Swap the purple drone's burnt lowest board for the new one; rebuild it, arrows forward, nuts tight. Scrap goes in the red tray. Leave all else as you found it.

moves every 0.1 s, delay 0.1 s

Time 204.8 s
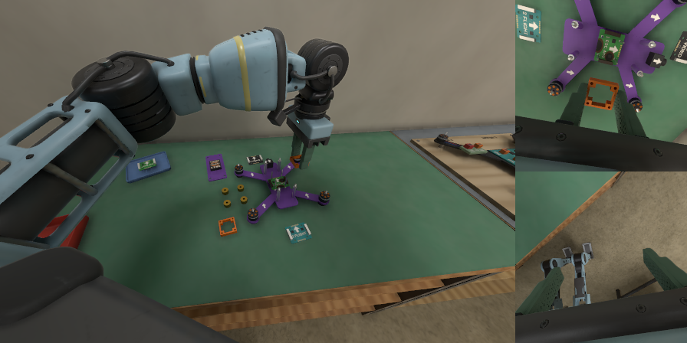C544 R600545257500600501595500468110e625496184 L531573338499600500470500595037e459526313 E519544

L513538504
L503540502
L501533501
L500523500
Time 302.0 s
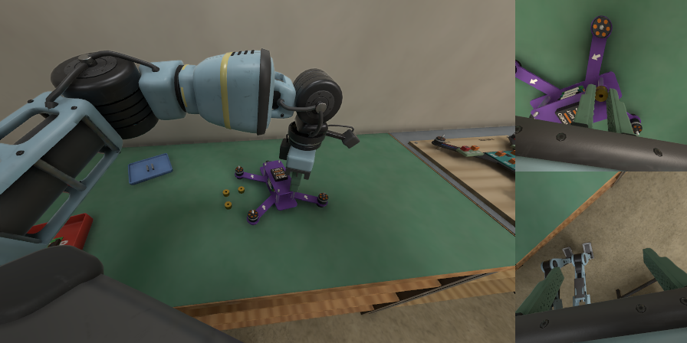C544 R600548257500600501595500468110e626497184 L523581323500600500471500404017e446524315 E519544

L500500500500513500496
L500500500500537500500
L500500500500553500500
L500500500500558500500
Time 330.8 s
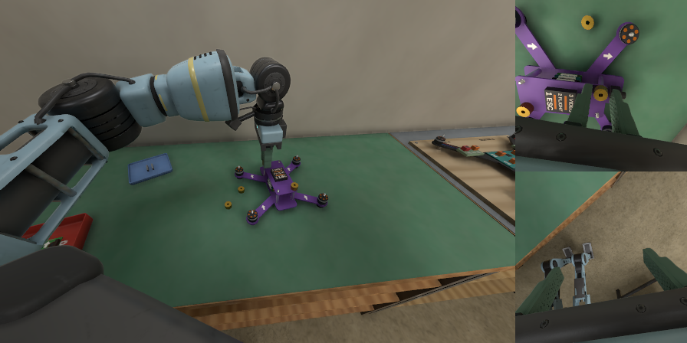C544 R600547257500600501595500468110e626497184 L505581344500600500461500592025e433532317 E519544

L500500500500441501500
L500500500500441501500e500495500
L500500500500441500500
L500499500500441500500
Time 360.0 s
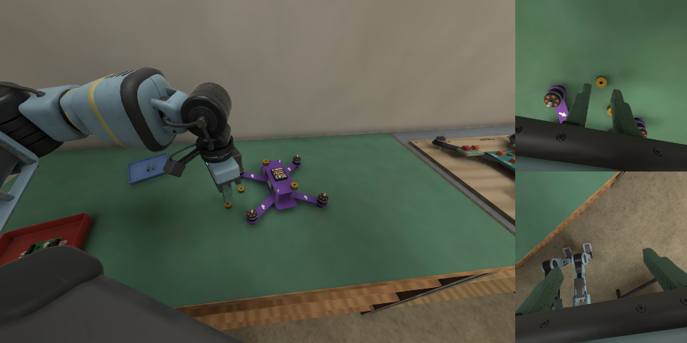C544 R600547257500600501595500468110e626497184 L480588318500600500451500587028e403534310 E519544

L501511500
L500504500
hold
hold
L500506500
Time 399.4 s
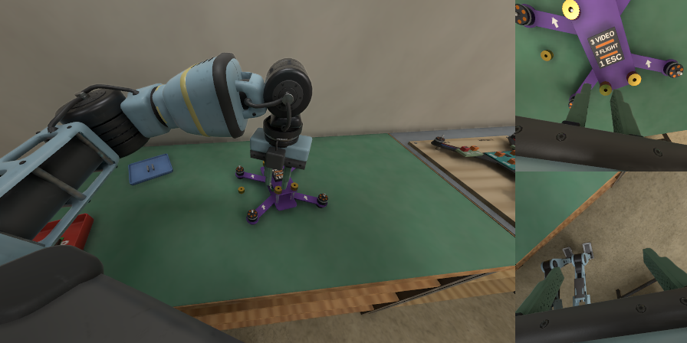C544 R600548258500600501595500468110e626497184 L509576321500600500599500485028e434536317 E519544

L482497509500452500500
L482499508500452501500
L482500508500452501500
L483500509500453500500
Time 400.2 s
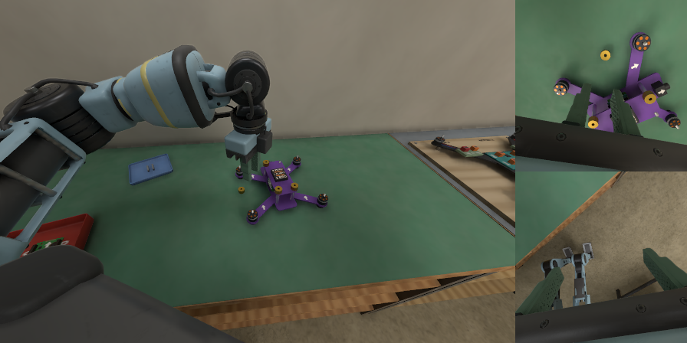C544 R600548258500600501595500468110e626497184 L494576328500600500529500596028e419534315 E519544

L483505508499453500500
L487510507499459501500
L491515505500467501500
L496524502500482500500
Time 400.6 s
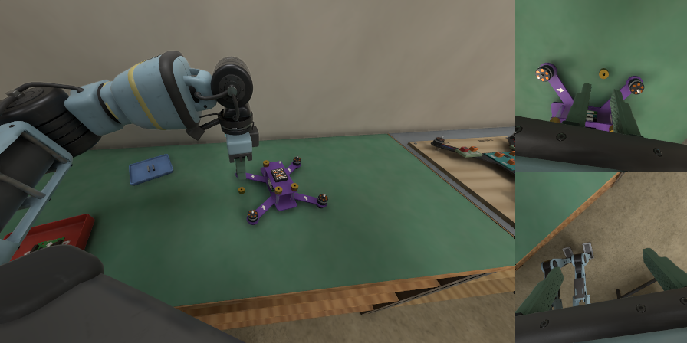C544 R600549258500600501595500468110e626497184 L488580331500600500469500595028e414536314 E519544

L499530500500494500500
L500528500
L500521500
L500512500
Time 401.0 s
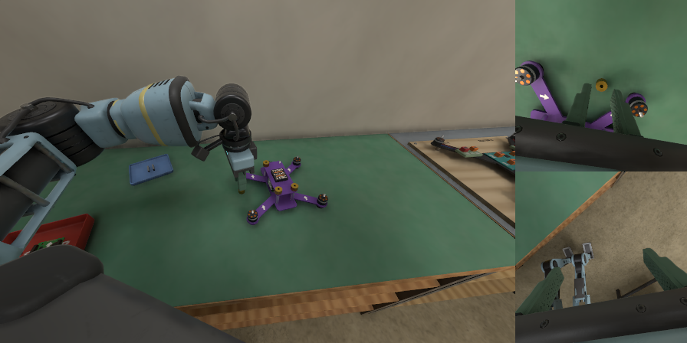C544 R600549258500600501595500468110e626497184 L487591331500600500464500593028e413541314 E519544

hold
hold
hold
Re499506500 L500505500e500507501
L500511500
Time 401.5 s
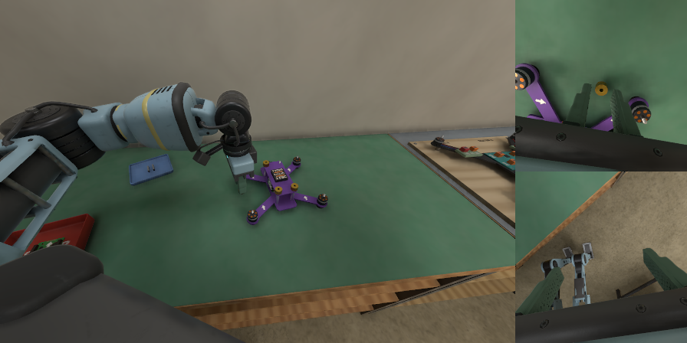C544 R600548258500600501595500468110e626498184 L487592331500600500464500593028e413542314 E519544

L500512500
L501507501
L500506500
hold
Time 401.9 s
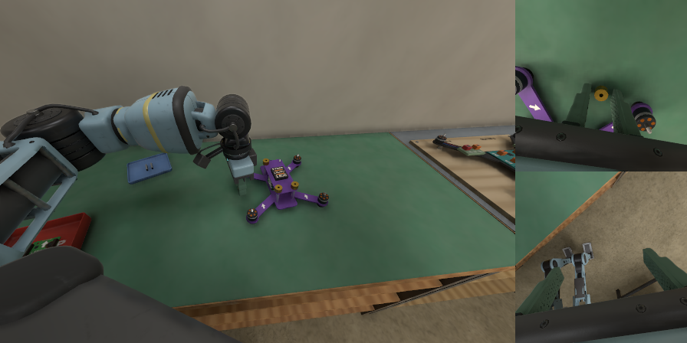C544 R600546257500600501595500468110e625497184 L487595331500600500464500593028e413543314 E519544

hold
hold
L500500500500500500486
hold
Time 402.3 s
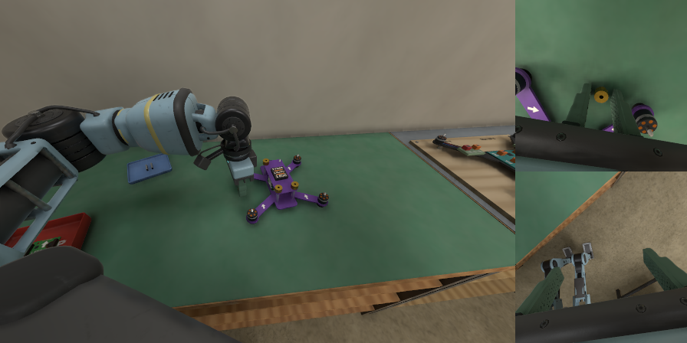C544 R600547257500600501595500468110e625497184 L487595331500600500464500593019e412543314 E519544

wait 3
L500500500500500500495
hold
hold
L500488501
L500474501
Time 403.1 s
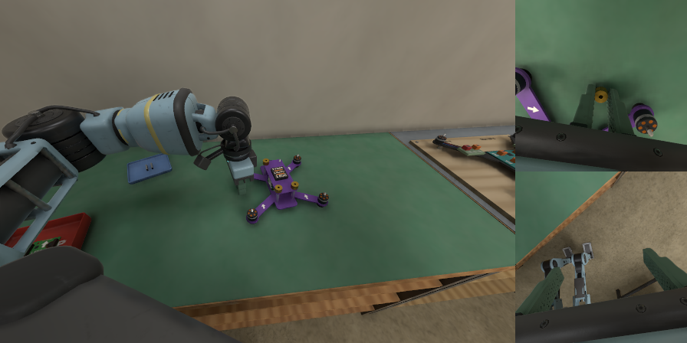C544 R600547257500600501595500468110e626497184 L487593331500600500464500593017e412542314 E519544

L500464500
L500461499500498500500
L501464501500491500500
L503472502500481500500
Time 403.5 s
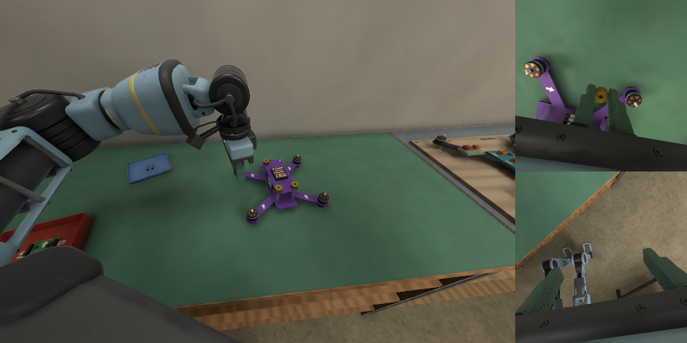C544 R600547257500600501595500468110e626497184 L487577331500600500459500591017e413535314 E519544

L509481505500468501500e512486502
L515488508500457501500e517487502
L518493510500452500500e519491503
L519497511500451500500e520495503
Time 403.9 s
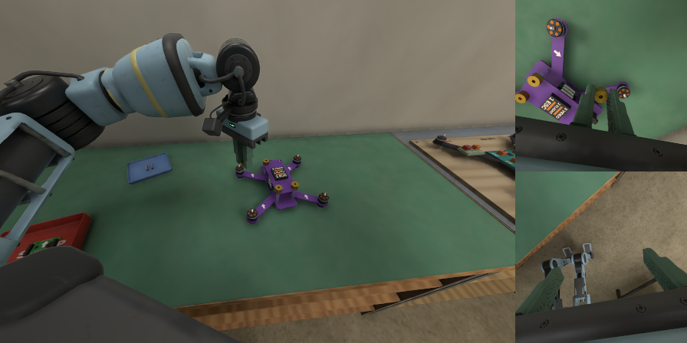C544 R600547257500600501595500468110e625497184 L493571334500600500415500553017e420531315 E519544

L519499511500451500500e520493502
L519500511500451500500e521494502
L519500511500451500500
L520500511500451500500
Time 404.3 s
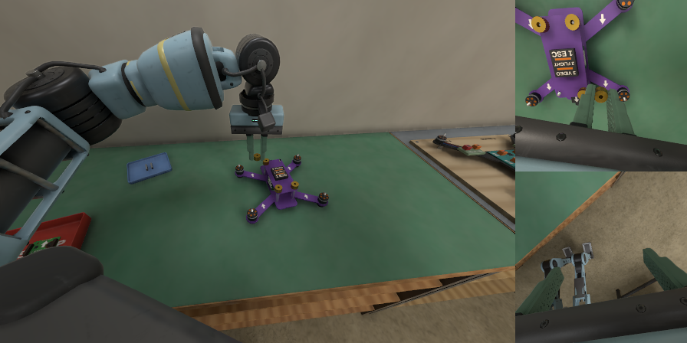C544 R600546257500600501595500468110e625497184 L501571339500600500401500483017e429528316 E519544

L520500511500451501500
L520500511500451501500
L519500511501451500500
L519500510501451500500
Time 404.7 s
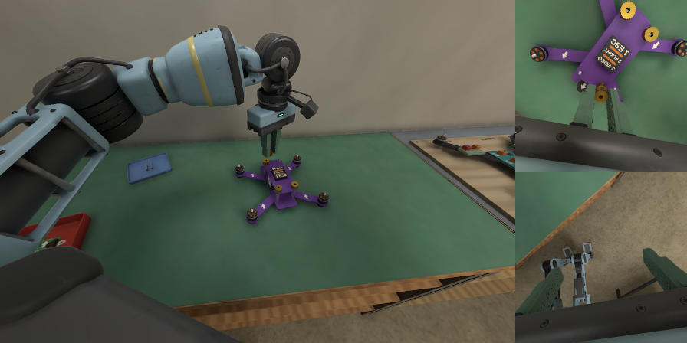C544 R600547257500600501595500468110e625497184 L509571344500600500438500421017e439527316 E519544

L518500510500455500500
L515501509500461500500
L509501505500477500500
L503500501500492500500
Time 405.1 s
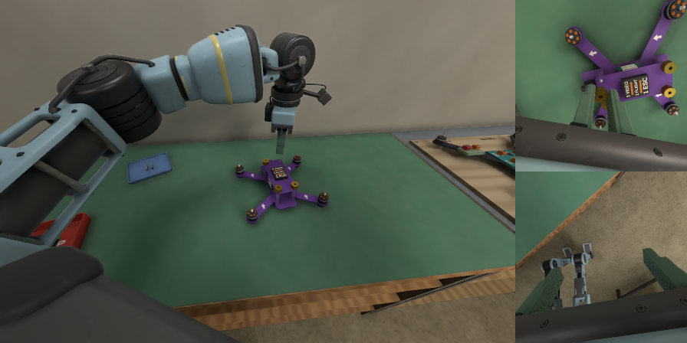C544 R600547257500600501595500468110e625497184 L516571348500600500488500401017e447526315 E519544

hold
L499500500
hold
hold
L500509499
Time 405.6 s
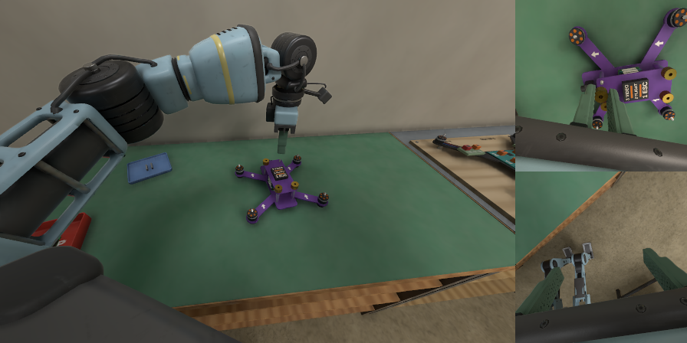C544 R600547257500600501595500468110e625497184 L516571348500600500489500401017e447526315 E519544

L500517499
L499518499
L500512499
L500506500
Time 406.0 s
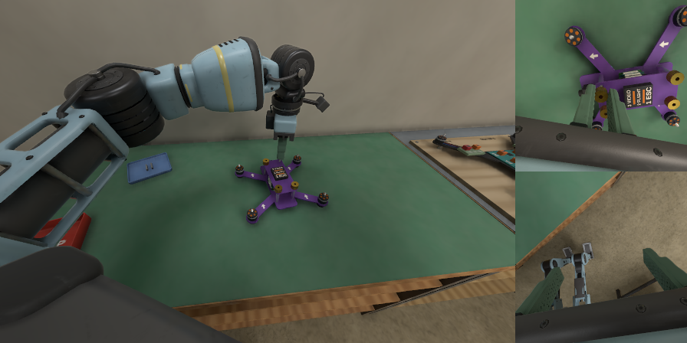C544 R600546257500600501595500468110e626497184 L515577347500600500489500401017e446530316 E519544

hold
L500500500
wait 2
L500501500
L500502500
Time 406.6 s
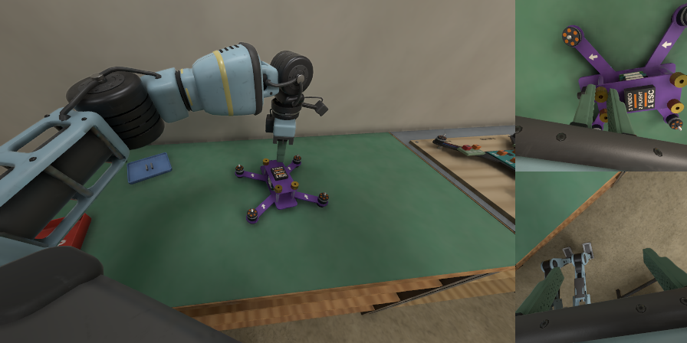C544 R600546257500600501595500468110e625497184 L515578347500600500489500401017e446530316 E519544

L500503500
L500503500
L500503500
L500502500
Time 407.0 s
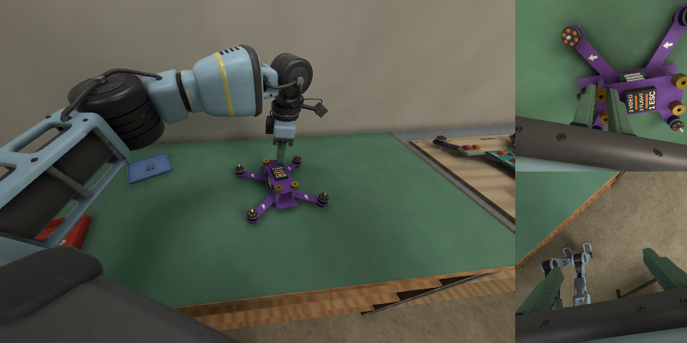C544 R600546257500600501595500468110e625497184 L516579347500600500489500401017e446531316 E519544

L500503500
L500505500
L500506500
L500500500
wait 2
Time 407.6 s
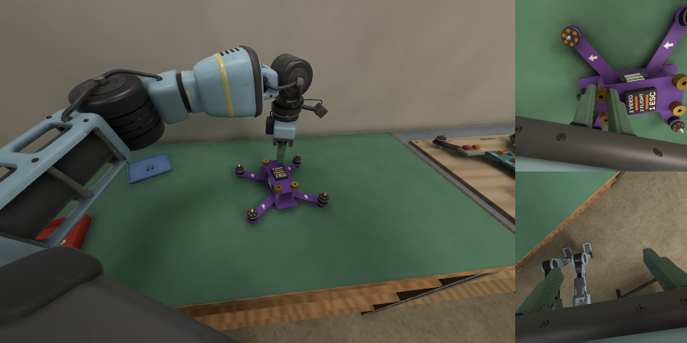C544 R600547257500600501595500468110e625497184 L516579347500600500489500401017e445531316 E519544

hold
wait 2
L500500500500523500500
L500500500500547500500
L500500500500556499500
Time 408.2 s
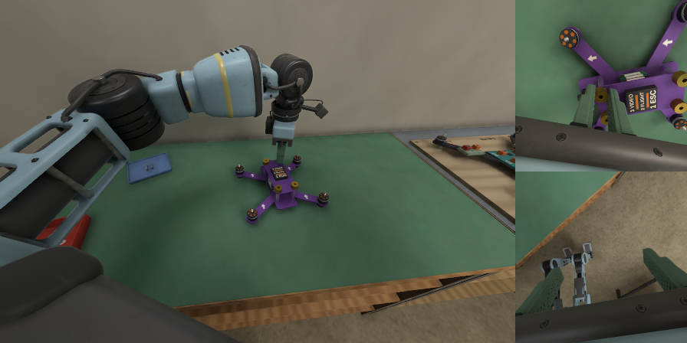C544 R600546257500600501595500468110e625497184 L516579347500600500466500406017e446531316 E519544

L500500500500557499500
L500500501500558499500
L500500501500558499500
L500500501501557499500
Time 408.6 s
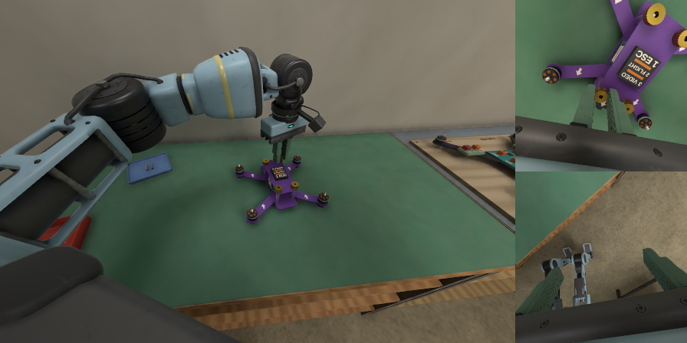C544 R600546257500600501595500468110e626497184 L515579347500600500407500464017e446533317 E519544

L500500501501557499500
L500500501501558499500
L500500501500558499500
L501500500500557499500
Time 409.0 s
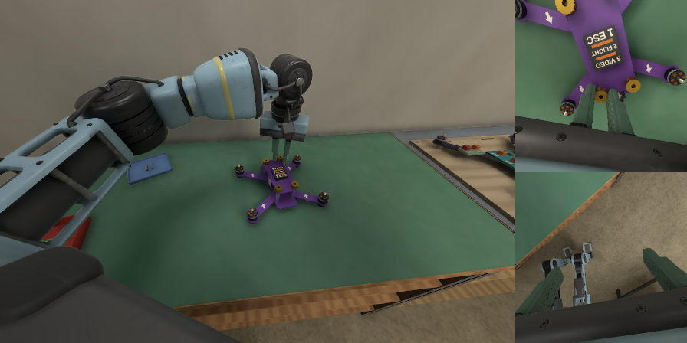C544 R600546257500600501595500468110e626497184 L515579347499600500412499547017e446534317 E519544

L501500500500557499500
L501501500500558499500e500498500
L500501500500558499500
L501501500500557499500
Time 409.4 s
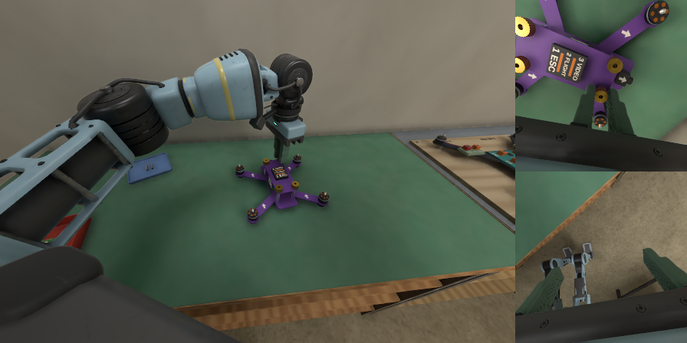C544 R600546257500600501595500468110e626497184 L515579348499600500478500597017e446533317 E519544

L501501500500557499500
L501501499500558499500
L501501499500558499500
L501501499500558499500
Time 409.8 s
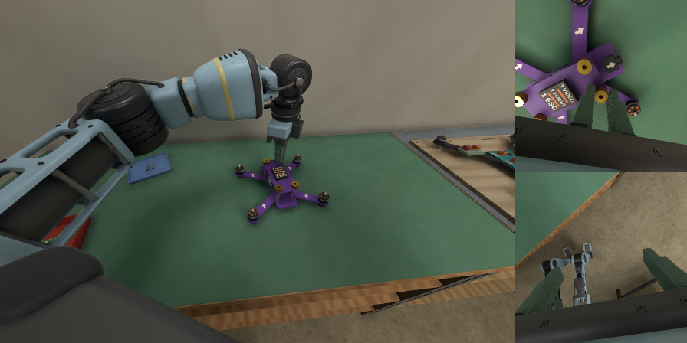C544 R600546257500600501595500468110e626497184 L515579348500600500559500581017e446534317 E519544

L501501499500558499500
L501501499500557500500
L500501498500557500500
L500501498500558499500
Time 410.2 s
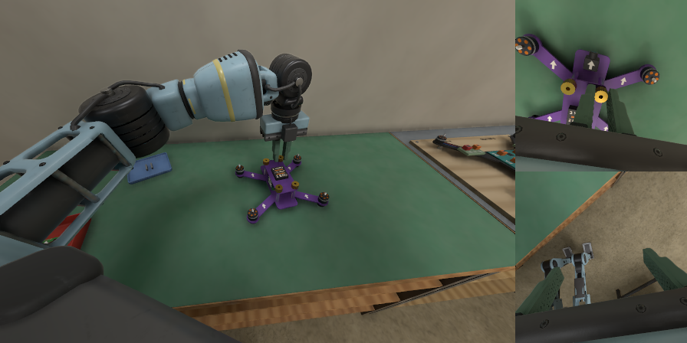C544 R600546257500600501595500468110e626497184 L516579348500600500600500509017e446535317 E519544

L500501499500558500500
L500501499500557500500
L500501499500553500500
L500501499500534500500
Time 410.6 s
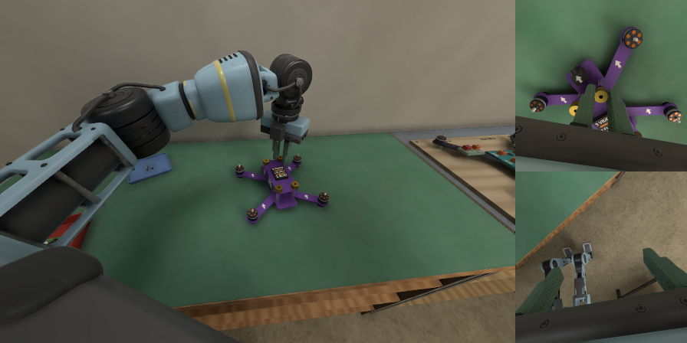C544 R600546257500600501595500468110e625497184 L516579348500600500572500431017e446536317 E519544

hold
L499501499500502500500
hold
L500500500
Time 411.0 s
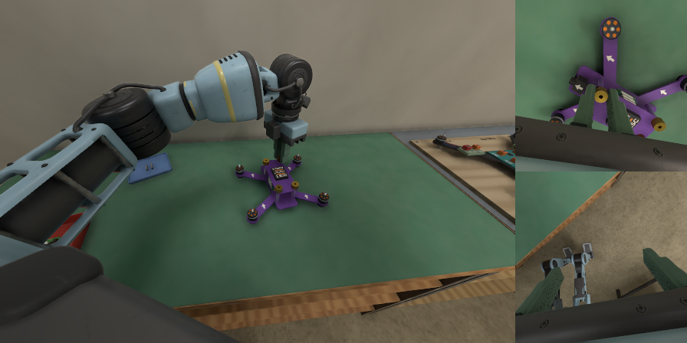C544 R600546257500600501595500468110e625497184 L516579348500600500557500418017e446536317 E519544

hold
hold
hold
L500500500500500500510
L500500500500500500508
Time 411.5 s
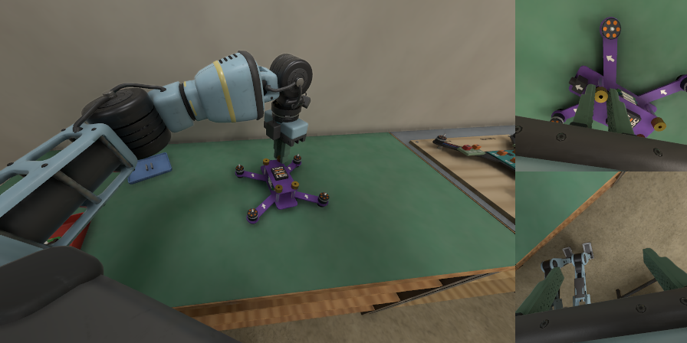C544 R600546257500600501595500468110e625497184 L516579348500600500557500418027e446536317 E519544

L500500500500498500500
L500500500499480500500
L499500499499457500500
L499501499500445501500
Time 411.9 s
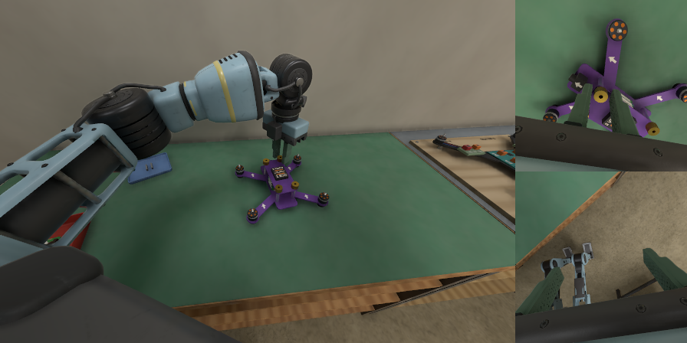C544 R600546257500600501595500468110e625497184 L516579347500600500579500439025e446536317 E519544

L500501500500442501500
L500500500500441500500
L500499500500441500500
L500500500499441500500
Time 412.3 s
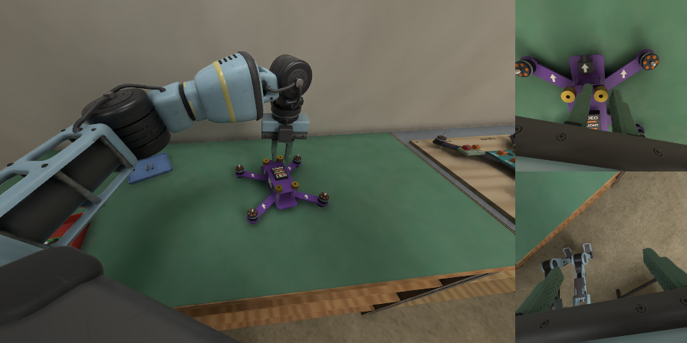C544 R600546257500600501595500468110e625497184 L515580347500600500598500521025e446536317 E519544

L500500500499441500500
L500500500500441501500
L500500500500440501500
L500500500500441500500
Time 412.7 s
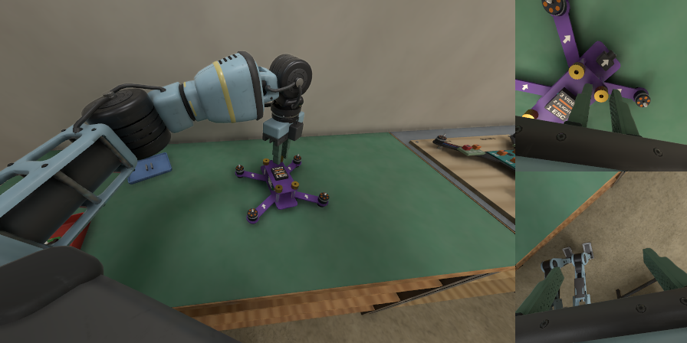C544 R600546257500600501595500468110e625497184 L516579347500600500546500589025e446536317 E519544

L500500500500441500500e499496500
L500500500500441500500
L500500500500441500500
L499500501499441501500
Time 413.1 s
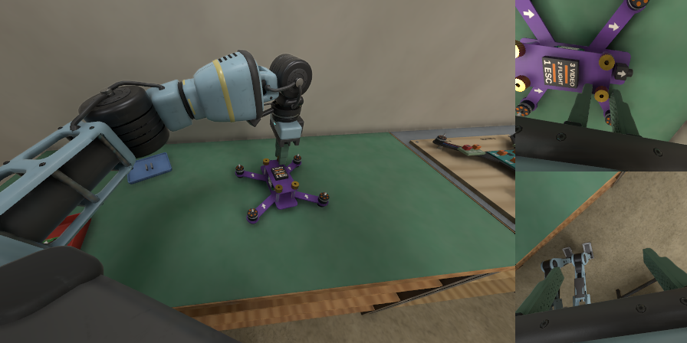C544 R600546257500600501595500468110e625497184 L516579347500600500461500592025e445535317 E519544

L500500501499441501500
L500500500500441501500
L500500499500441500500
L500500500500441500500
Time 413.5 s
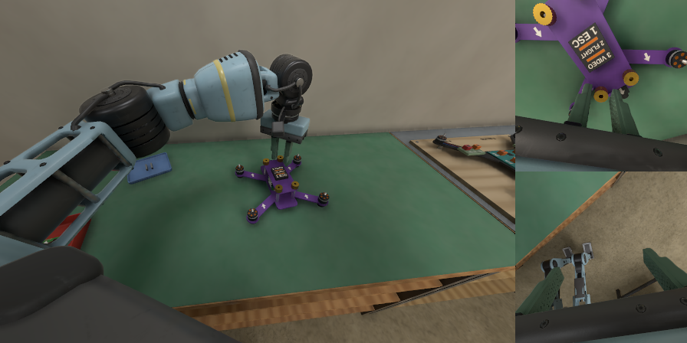C544 R600546257500600501595500468110e625497184 L515579347500600500404500528025e446535317 E519544

L500500500500441501500
L500500500500441501500
L500500500500441500500
L500500500500441500500e500496500
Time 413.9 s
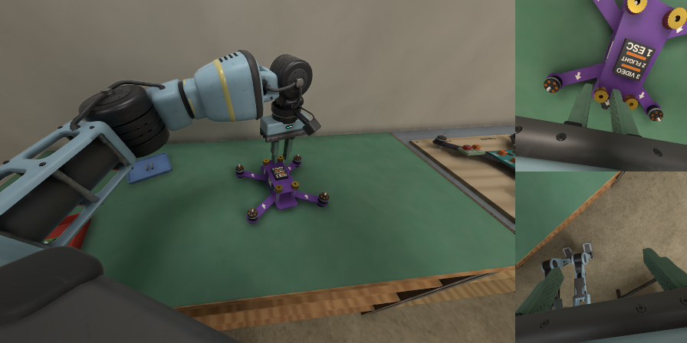C544 R600546257500600501595500468110e625497184 L515580347500600500417500444025e445535317 E519544

L500500500499442500500
L500499500499441500500
L500501500499443501500
L500500500500461501500
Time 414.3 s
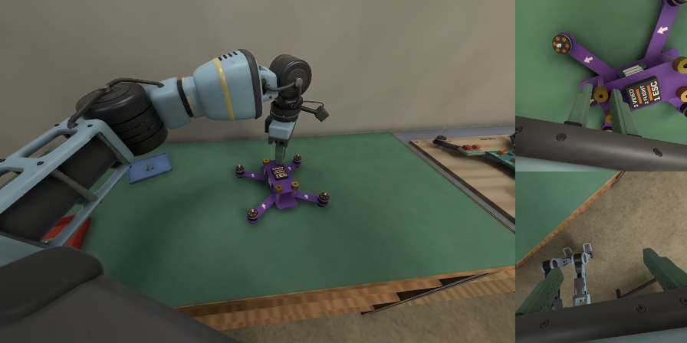C544 R600546257500600501595500468110e626497184 L515580347500600500489500401025e446534317 E519544

L500500500500484500500
hold
L500500500500500500500
L500500500500500500489
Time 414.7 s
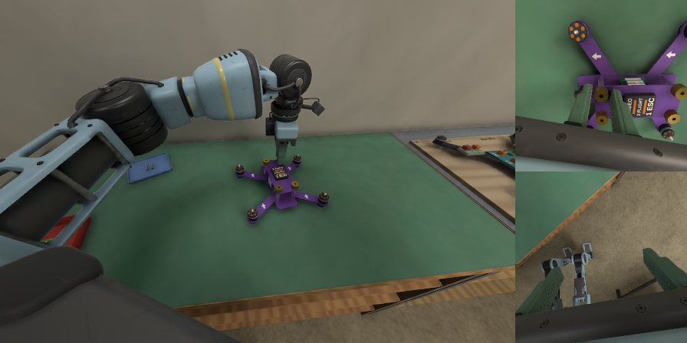C544 R600546257500600501595500468110e626497184 L515580347500600500503500400025e446534317 E519544

hold
hold
L500500500500500500495
L500500500500502500500
L500500500500520500500
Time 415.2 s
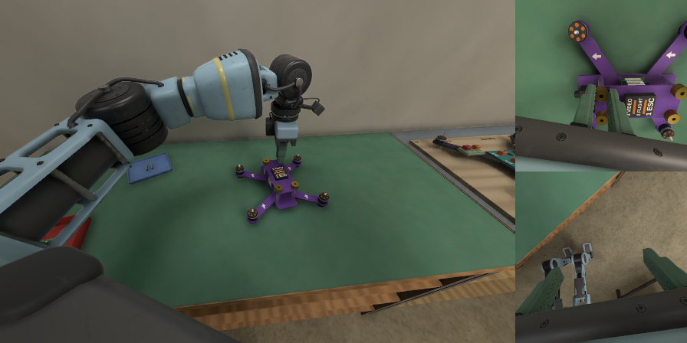C544 R600546257500600501595500468110e625497184 L515579347500600500503500400017e445534317 E519544

L500500500500543500500
L500500500500555500500
L500500500500559499500
L500500500500559499500
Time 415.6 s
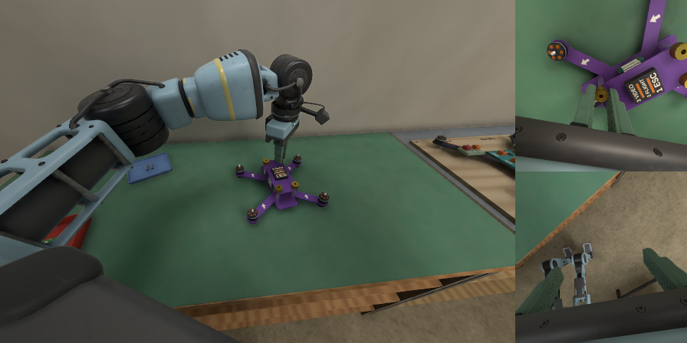C544 R600546257500600501595500468110e625497184 L515580348500600500434500424017e446535317 E519544

L500500500501559499500
L500500500501559499500
L500500500500559499500
L500500500500559499500
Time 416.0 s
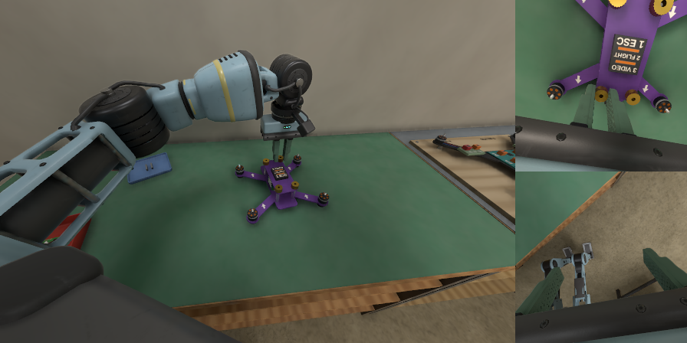C544 R600546257500600501595500468110e625497184 L515580347500600500400500502017e446535317 E519544

L500500500500559499500
L500500500500560499500
L500500500500559499500e499498500
L500500500500559499500
